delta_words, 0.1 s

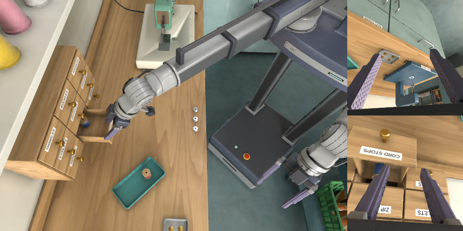R -226 660 303, -56 82 -6, 10 0 -100, 50. L 290 670 101, -37 87 -34, 67 0 -74, 80. Camera 888, -1 88 47, 100 1 0

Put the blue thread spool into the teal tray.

R left 33 up 2 away 32 cw 5 tipleft 1 L right 0 tipaway 0
